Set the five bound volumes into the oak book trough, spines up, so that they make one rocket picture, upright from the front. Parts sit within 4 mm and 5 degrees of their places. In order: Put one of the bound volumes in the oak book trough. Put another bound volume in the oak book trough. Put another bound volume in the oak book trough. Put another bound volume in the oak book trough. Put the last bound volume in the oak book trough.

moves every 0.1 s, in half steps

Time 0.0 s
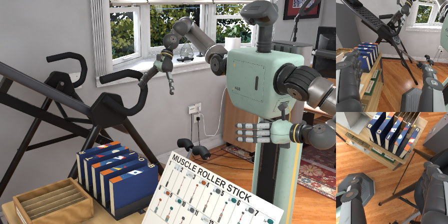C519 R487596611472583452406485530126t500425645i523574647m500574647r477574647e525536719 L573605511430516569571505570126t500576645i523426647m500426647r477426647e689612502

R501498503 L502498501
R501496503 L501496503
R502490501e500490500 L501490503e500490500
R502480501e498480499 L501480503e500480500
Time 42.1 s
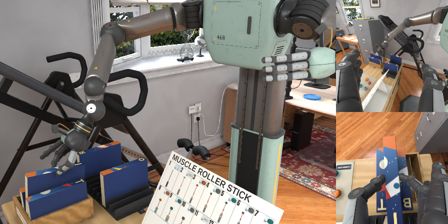C519 R406637494450577462438499578023t500479644i523587641m500520645r477579644e446535585 L572543467413516547548505588126t500576645i523426647m500426647r477426647e686551491

R490530494508500491500
R488534492509500489500
R491526492506500490500
R495516496505500494500t500528487m500459476r500498501
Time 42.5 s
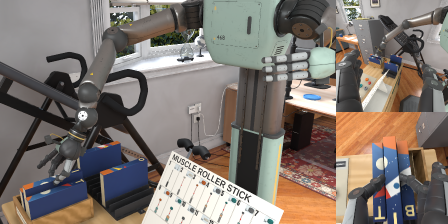C519 R404645492456583466438499578023t500479644i523587641m500520645r477579644e449539577 L572543466413516547548505588126t500576645i523426647m500426647r477426647e686551491

R497504500503500497500t500522491m500466483
R500500503t500516494m500476490r500499501
Rt500505498m500491497r500501500
Rt500499500m500499500r500501499
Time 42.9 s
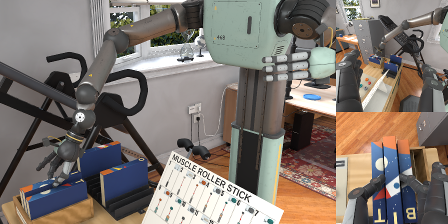C519 R404646492457584467438499578025t500479644i523587641m500521646r477578645e450540576 L572543467413516547548505588126t500576645i523426647m500426647r477426647e686551491

Rm500499500
Rt500499500m500499499
Rt500498500m500501500
Rm500502500
Rt500497500
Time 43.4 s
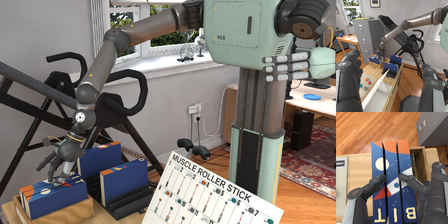C519 R404646492457584467438499578027t500478644i523587641m500522646r477578644e450540576 L572543466413515547548505588126t500576645i523426647m500426647r477426647e686551490

hold
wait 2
R500486503t500495501m500503500
R502472504t500492501i500507495m500505500r500510495
R506466505t500494501i500508494m500505501r500518490
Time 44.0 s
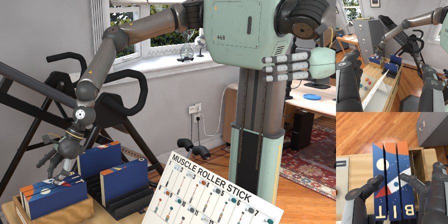C519 R404642492457584467438499578036t500472644i523590639m500525646r477583642e449538577 L572543466413516547548505588126t500576645i523426647m500426647r477426647e686551490

R516470512i500508494r500517490
R537482527499500502500i500509493m500502500r500512492
R563492541496500502500i500508494r500508493
R582498555496500502500m500501500r500506495
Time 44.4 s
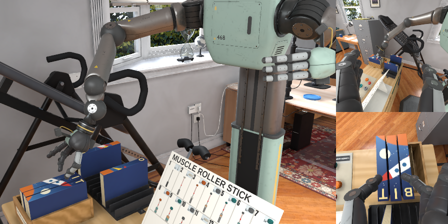C519 R414639498456583466438499578040t500470645i523601631m500528646r477599632e446534584 L572543466413515547548505588126t500576645i523426647m500426647r477426647e686551490

R595500564497500503500e488492550
R601500566497500503500i500502498e491494547
R601500566495500503500
R601502566
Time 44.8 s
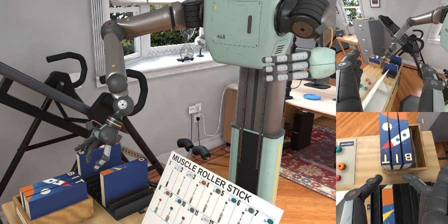C519 R436639512454581464438500578041t500470645i523600631m500528647r477602629e444534596 L572543467413515547548505588126t500576645i523426647m500426647r477426647e686550491

R601502566496498502500i500503497
R597504562495498503500
R589504559
R566502543499500502500
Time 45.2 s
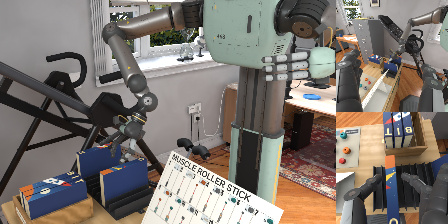C519 R456640525453579461437501578041t500470645i523600631m500528647r477602629e444536603 L572543467413515547548505588126t500576645i523426647m500426647r477426647e686550490

R545502531499500502500
R521500513
R508502507
R500500503
